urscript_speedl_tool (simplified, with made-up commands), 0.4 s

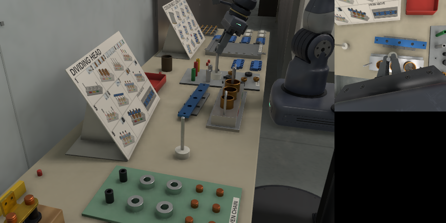R 174 325 1093, -42 91 -1, -5 -2 100, 9. Base. Camera 551, 0 46 89, 100 1 0

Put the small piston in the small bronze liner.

speedl(in_tool([-0.053, -0.163, 0.001, 0.17, 0.01, -0.36]), a=5)
rq_move(254)
set_base([0.000, 0.000, 0.000])
